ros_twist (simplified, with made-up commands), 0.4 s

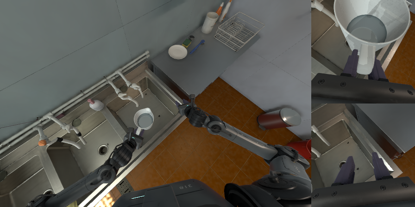R 442 -224 1055, 72 6 -69, 9 -100 0, 42. L 308 70 1029, 56 -35 -76, -53 -85 -1, 26. Base. Head -10 69. Camera 215 -11 1704, 36 -7 -93, -18 -98 0

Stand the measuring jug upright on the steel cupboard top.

right_twist: {linear: {x: 0.000, y: 0.000, z: 0.000}, angular: {x: 0.00, y: 0.00, z: 0.00}}
right_gripper: {position: 0.042}
left_twist: {linear: {x: 0.000, y: 0.000, z: 0.000}, angular: {x: 0.00, y: 0.00, z: 0.00}}
left_gripper: {position: 0.000}
cmd_vel: {linear: {x: 0.079, y: -0.034}, angular: {z: -0.162}}
head: {pan: 0.00, tilt: 0.00}
